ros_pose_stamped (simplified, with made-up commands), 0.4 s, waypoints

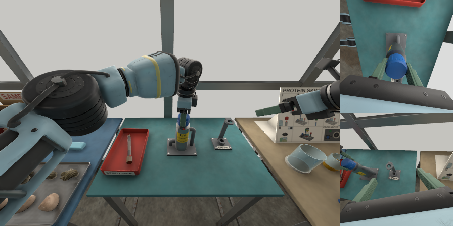R 538 -340 289, 66 24 -72, 35 -94 0, 110. L 595 -45 193, 2 -1 -100, 99 -15 2, 49. Base. Head 2 36. Camera 210 3 505, 81 2 -59, 3 -100 0
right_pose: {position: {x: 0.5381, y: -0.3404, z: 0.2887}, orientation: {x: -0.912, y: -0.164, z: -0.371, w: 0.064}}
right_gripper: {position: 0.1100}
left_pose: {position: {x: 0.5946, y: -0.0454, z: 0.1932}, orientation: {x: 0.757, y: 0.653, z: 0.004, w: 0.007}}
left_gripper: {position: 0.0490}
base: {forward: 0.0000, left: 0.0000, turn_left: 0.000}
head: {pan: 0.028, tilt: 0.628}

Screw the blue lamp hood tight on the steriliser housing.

right_pose: {position: {x: 0.5379, y: -0.3407, z: 0.2886}, orientation: {x: -0.912, y: -0.164, z: -0.371, w: 0.065}}
left_pose: {position: {x: 0.5937, y: -0.0465, z: 0.1920}, orientation: {x: 0.965, y: 0.262, z: 0.009, w: 0.006}}
left_gripper: {position: 0.0391}
